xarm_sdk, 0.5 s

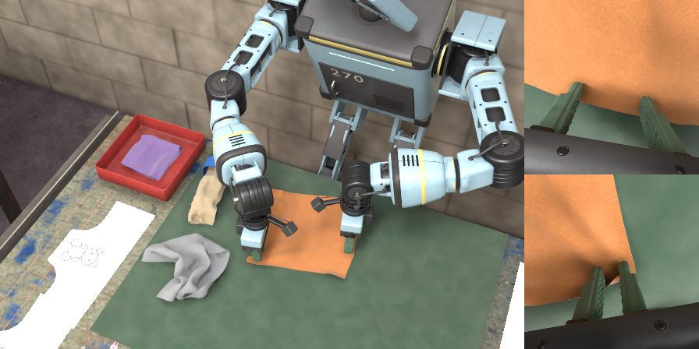R 644 -62 870, 3 2 -100, 97 24 3, 18. L 509 120 868, 0 -1 -100, -97 -26 0, 64. Base. Camera 1406 369 2158, -58 -31 -75, -44 90 -3
right.set_servo_cartesian([643.6, -62.1, 869.8, 178.2, -0.8, 104.0])
right.set_gripper_position(136)
left.set_servo_cartesian([508.6, 119.5, 867.7, 179.9, -0.5, -75.2])
left.set_gripper_position(498)
base.move(0.0, 0.0, 0.0)

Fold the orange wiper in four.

right.set_servo_cartesian([652.9, -89.7, 875.2, 177.4, -0.7, 104.0])
left.set_servo_cartesian([508.8, 119.5, 864.8, 179.6, -0.5, -75.3])
base.move(0.0, -0.1, 0.0)
